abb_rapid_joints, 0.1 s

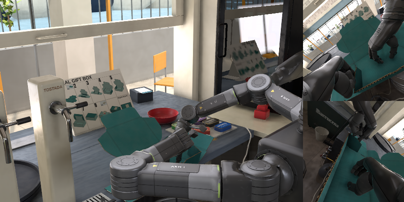R joints 105 17 -128 69 -27 42 117, 542 -27 17, 0 0 -100, 14 99 0, 28, tips 15 26 124, 21 68 125, 4 69 125, -12 71 122, -28 74 109. L joints 88 40 -93 118 39 -78 91, 499 106 66, 20 -8 -98, -98 -7 -20, 0, tips 21 -44 80, 17 -50 125, 6 -43 75, -10 -40 66, -22 -39 60. Torso joints 379. Base. Camera -378 930 729, 70 -64 -31, -68 -73 -2
T_ROB_R: MoveAbsJ [104.9,17.1,-128.0,69.5,-26.9,41.7,117.1], vmax, fine, tool0;
T_ROB_R: g_MoveTo 27.7;
T_ROB_R: Set_thumb [15.0,25.9,123.7];
T_ROB_R: Set_index [20.7,68.1,124.7];
T_ROB_R: Set_middle [4.0,69.1,124.9];
T_ROB_R: Set_ring [-12.0,71.4,121.6];
T_ROB_R: Set_little [-27.7,73.7,109.3];
T_ROB_L: MoveAbsJ [88.4,40.1,-93.1,118.0,38.6,-77.7,90.5], vmax, fine, tool0;
T_ROB_L: g_MoveTo 0.0;
T_ROB_L: Set_thumb [20.8,-44.2,80.4];
T_ROB_L: Set_index [16.8,-50.1,125.2];
T_ROB_L: Set_middle [5.9,-43.5,74.6];
T_ROB_L: Set_ring [-10.1,-40.1,66.5];
T_ROB_L: Set_little [-22.5,-38.6,59.7];
Set_torso [379.4];
Set_base [0.0,0.0,0.0];

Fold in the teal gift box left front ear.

T_ROB_R: MoveAbsJ [104.2,17.0,-128.5,69.3,-27.3,41.5,116.9], vmax, fine, tool0;
T_ROB_R: g_MoveTo 31.1;
T_ROB_R: Set_thumb [15.0,24.0,123.8];
T_ROB_R: Set_index [20.7,70.3,124.9];
T_ROB_R: Set_middle [3.9,69.6,125.0];
T_ROB_R: Set_ring [-12.0,72.0,121.6];
T_ROB_R: Set_little [-27.6,73.5,109.3];
T_ROB_L: MoveAbsJ [89.5,34.6,-93.3,117.5,41.7,-84.3,90.6], vmax, fine, tool0;
T_ROB_L: Set_thumb [21.5,-43.9,80.2];
T_ROB_L: Set_index [17.4,-49.3,125.0];
T_ROB_L: Set_middle [5.7,-43.8,74.6];
T_ROB_L: Set_ring [-10.2,-40.3,65.7];
T_ROB_L: Set_little [-22.3,-38.3,59.4];
Set_base [0.1,-0.1,0.0];
